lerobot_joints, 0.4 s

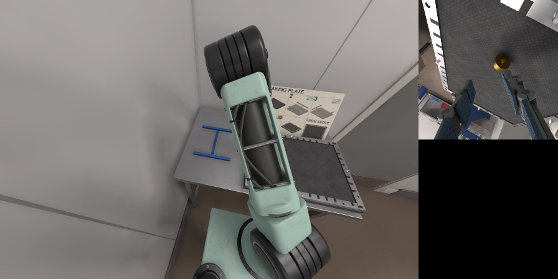R joints -40 43 -30 112 -24 53 84, 422 -68 129, -16 -68 -71, 74 40 -54, 46. Torso joints 435. Base. Head 12 52. Camera -6 151 715, 60 13 -79, 21 -98 0
{"j1.pos": -39.9, "j2.pos": 43.3, "j3.pos": -29.9, "j4.pos": 111.9, "j5.pos": -23.7, "j6.pos": 53.1, "j7.pos": 83.7, "grip.pos": 33, "t1.pos": 435.4, "forward.pos": 0.0, "left.pos": 0.0, "turn_left.pos": 0.0, "pan.pos": 12.1, "tilt.pos": 52.0}

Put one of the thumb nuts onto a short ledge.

{"j1.pos": -53.6, "j2.pos": 58.4, "j3.pos": -39.7, "j4.pos": 106.0, "j5.pos": -19.0, "j6.pos": 59.7, "j7.pos": 119.0, "grip.pos": 33, "t1.pos": 435.4, "forward.pos": 0.1, "left.pos": 0.1, "turn_left.pos": 0.0, "pan.pos": 12.0, "tilt.pos": 52.0}
